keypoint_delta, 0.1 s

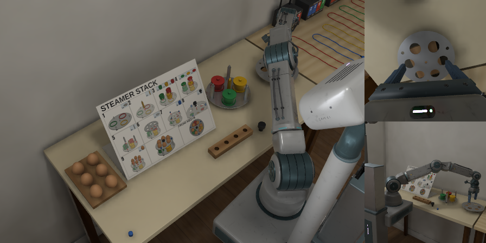R 426 1102 1344, 1 100 0, -49 1 87, 105. Base. Camera 1187, 0 75 66, 100 0 0

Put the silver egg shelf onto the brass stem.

R509514505502500503496499499 B500500500
